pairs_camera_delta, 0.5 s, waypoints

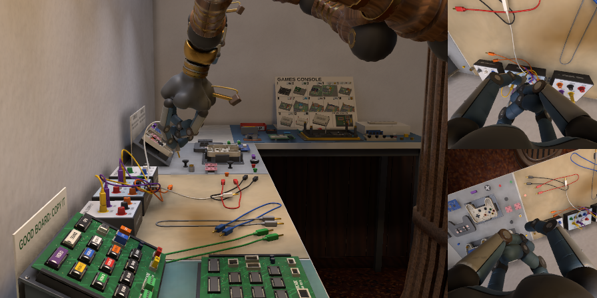R -42 -286 1647, 7 100 6, -87 9 -48, 0, tips 0 20 148, 20 0 179, 0 -24 107, -19 0 179. L -116 -17 1265, -27 87 41, 69 47 -55, 0, tips 0 -20 148, 14 0 177, 0 24 108, -11 1 176. Base. Camera 383, 0 -98 -18

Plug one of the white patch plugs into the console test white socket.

R: position x=+0 y=+0 z=+0 thumb thumb_x=+0 thumb_y=+6 thumb_z=-4 index index_x=+0 index_y=+0 index_z=+0 middle middle_x=+0 middle_y=-2 middle_z=+6 ring ring_x=+0 ring_y=+0 ring_z=+0 | L: position x=-83 y=+1 z=-12 rotation rx=+13.7 ry=+8.1 rz=+14.0 thumb thumb_x=+0 thumb_y=-6 thumb_z=-6 index index_x=-20 index_y=+1 index_z=-13 middle middle_x=+0 middle_y=+1 middle_z=+5 ring ring_x=+18 ring_y=-1 ring_z=-12 | base forward=+0 left=+0 turn_left=+0.0
